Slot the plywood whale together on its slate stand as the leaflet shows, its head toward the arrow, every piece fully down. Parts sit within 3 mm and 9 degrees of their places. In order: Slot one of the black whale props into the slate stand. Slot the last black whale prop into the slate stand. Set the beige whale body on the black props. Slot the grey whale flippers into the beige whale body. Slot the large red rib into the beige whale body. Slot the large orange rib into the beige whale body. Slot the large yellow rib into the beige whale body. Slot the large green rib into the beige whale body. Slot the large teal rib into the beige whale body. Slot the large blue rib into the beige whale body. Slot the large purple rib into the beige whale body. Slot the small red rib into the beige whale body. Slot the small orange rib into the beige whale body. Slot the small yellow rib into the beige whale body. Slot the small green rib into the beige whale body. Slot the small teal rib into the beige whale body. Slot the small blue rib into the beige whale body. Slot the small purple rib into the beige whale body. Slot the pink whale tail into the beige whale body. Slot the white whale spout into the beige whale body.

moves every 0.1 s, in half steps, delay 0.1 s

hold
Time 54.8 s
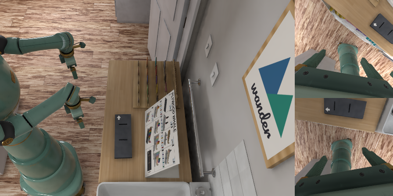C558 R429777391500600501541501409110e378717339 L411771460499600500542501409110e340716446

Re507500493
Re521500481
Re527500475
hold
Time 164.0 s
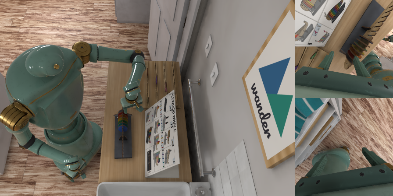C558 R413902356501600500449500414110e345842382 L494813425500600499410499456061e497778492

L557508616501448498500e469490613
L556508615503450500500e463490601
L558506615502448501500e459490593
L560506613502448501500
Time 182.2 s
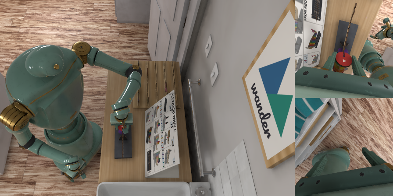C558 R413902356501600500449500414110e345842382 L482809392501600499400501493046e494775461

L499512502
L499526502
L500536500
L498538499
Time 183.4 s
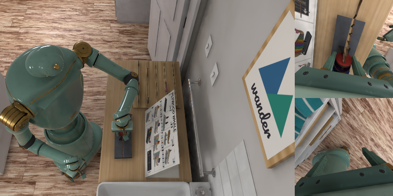C558 R413902356501600500449500414110e345842382 L482831392501600500400501492046e490793463

hold
hold
L500498500500500500515
L500498500500500500510
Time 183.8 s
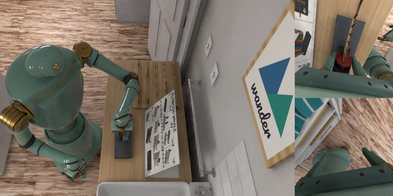C558 R413902356501600500449500414110e345842382 L482831392501600500400501492047e489793463

hold
hold
L499486502
L499462502
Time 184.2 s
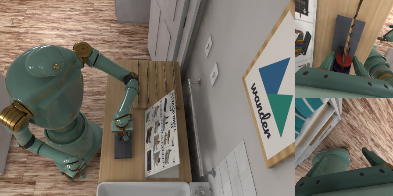C558 R413902356501600500449500414110e345842382 L482830392501600500400501492056e490792462

L501436506500498500500
L505416513502496501500e521432505
L513424541502486501503e523438533
L521452581500472500500e525456579
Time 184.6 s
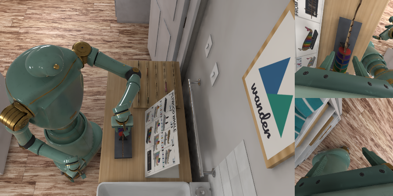C558 R413902356501600500449500414110e345842382 L483817394501600500400501490056e493783463

L530482614500460500495e522472614
L532498628502456501500e512486629
L532504631500454503500e498492634
L532506631502452501500e486492637
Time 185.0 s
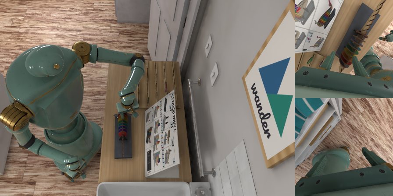C558 R413902356501600500449500414110e345842382 L490813421501600499409501459054e497777491

L532506631502452501500e474490634
L534506629502454501500e461492627
L535506630502454501500
L534506632502454501500
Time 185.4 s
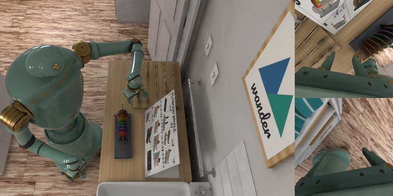C558 R413902356501600500449500414110e345842382 L498815447501600499427500431054e490775519

L532506631502454501500
L532508631502454501500
L534506629502454501500
L534506629503454500500
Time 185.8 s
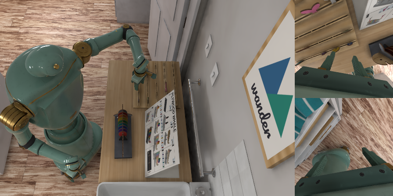C558 R413902356501600500449500414110e345842382 L504816471500600499450499413054e479771536

L535504627501454498500
L533504626501456498500
L535510627501456498500
L533522624501456498500
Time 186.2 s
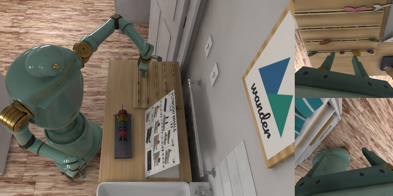C558 R413902356501600500449500414110e345842382 L511817498501600499482500402054e463764550

L524538598500466500500
L515554562501478498500
L508554527503490500500
L501538508
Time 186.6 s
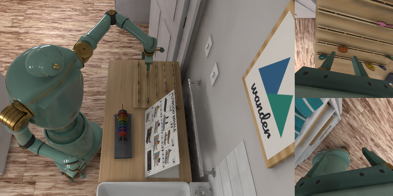C558 R413902356501600500449500414110e345842382 L516826516501600500503500400054e455760554

L499520502500500500500
hold
hold
hold
hold
